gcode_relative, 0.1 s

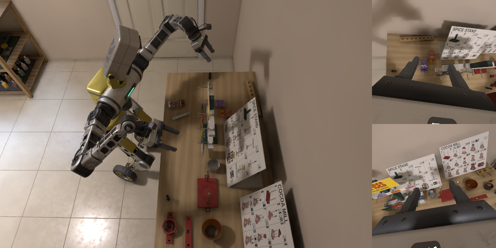R 503 -252 420, 83 24 -50, 27 -96 0, 72. L 464 301 415, 64 0 -77, 11 -99 9, 72. Base. Camera 794 -728 1402, -24 49 -84, 92 39 -4

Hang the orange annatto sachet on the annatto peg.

M100 (base) 0.0 0.0 -1.1
